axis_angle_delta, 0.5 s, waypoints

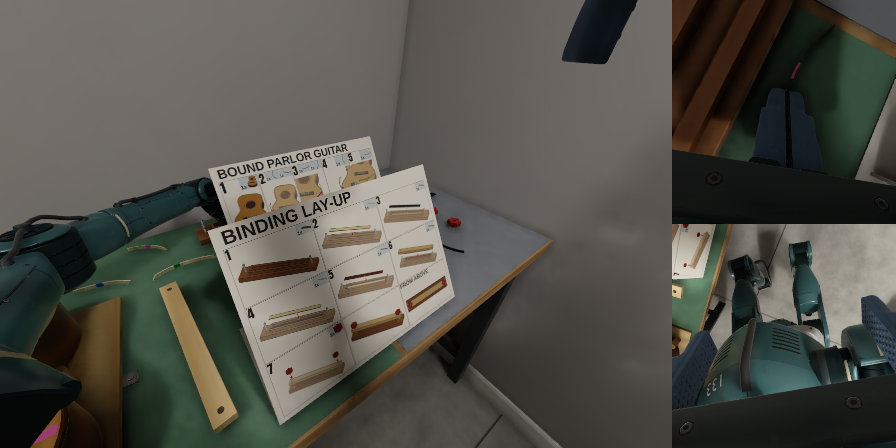R 272 -94 467, 0 0 -100, 0 -100 0, 110. L 646 450 16, 54 -23 -81, -40 -92 0, 1. Base. Camera 114 27 459, 79 26 -56, 31 -95 0

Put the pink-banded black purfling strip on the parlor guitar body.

right position: 0.0 0.0 0.0
left position: -2.0 1.5 1.3; rotation: 0.43 0.90 -0.05 0.1; gripper: 0.0
base: 0.0 0.0 0.0
